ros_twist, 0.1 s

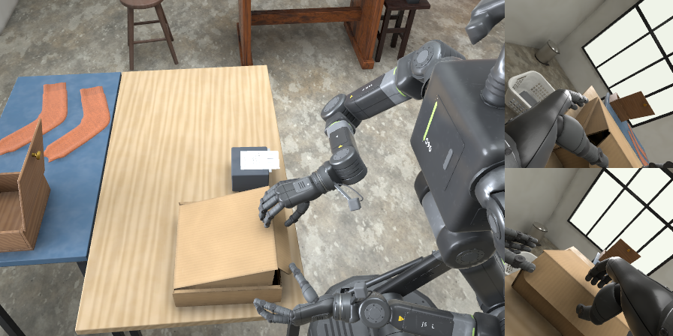R 400 -14 144, 40 9 -91, 89 20 41, 46, tips 15 17 124, 21 78 125, 4 78 125, -12 78 121, -28 80 109. L 418 140 108, 66 -75 -1, -74 -65 17, 96, tips 15 12 123, 21 -106 124, 4 -107 125, -13 -107 122, -28 -105 102. Base. Camera 509 689 1088, -4 -69 -73, -100 7 0

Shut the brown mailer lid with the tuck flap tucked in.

right_twist: {linear: {x: 0.000, y: 0.000, z: 0.000}, angular: {x: 0.00, y: 0.00, z: 0.00}}
right_gripper: {position: 0.046}
right_thumb: {thumb_x: 0.000, thumb_y: 0.000, thumb_z: 0.000}
right_index: {index_x: 0.000, index_y: 0.000, index_z: 0.000}
right_middle: {middle_x: 0.000, middle_y: 0.000, middle_z: 0.000}
right_ring: {ring_x: 0.000, ring_y: 0.000, ring_z: 0.000}
right_little: {little_x: 0.000, little_y: 0.000, little_z: 0.000}
left_twist: {linear: {x: 0.000, y: 0.000, z: 0.000}, angular: {x: 0.00, y: 0.00, z: 0.00}}
left_gripper: {position: 0.096}
left_thumb: {thumb_x: 0.091, thumb_y: 0.011, thumb_z: -0.006}
left_index: {index_x: 0.005, index_y: 0.051, index_z: 0.013}
left_middle: {middle_x: 0.000, middle_y: 0.084, middle_z: 0.005}
left_ring: {ring_x: 0.000, ring_y: 0.085, ring_z: 0.015}
left_little: {little_x: 0.000, little_y: 0.000, little_z: 0.000}
cmd_vel: {linear: {x: 0.000, y: 0.000}, angular: {z: 0.00}}
